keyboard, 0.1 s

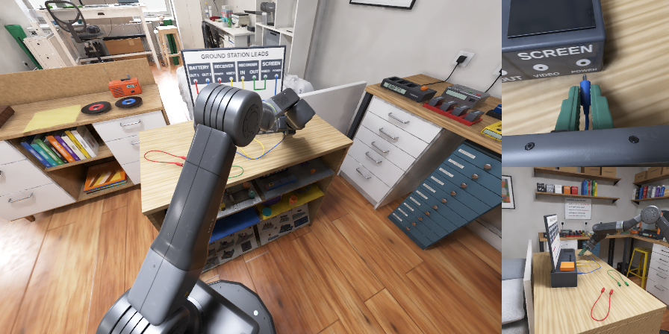R 154 488 735, -9 73 68, 99 0 13, 12. Base. Head -60 45. Camera 540, 0 71 71, 100 0 0

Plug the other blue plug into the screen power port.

> w2 x11
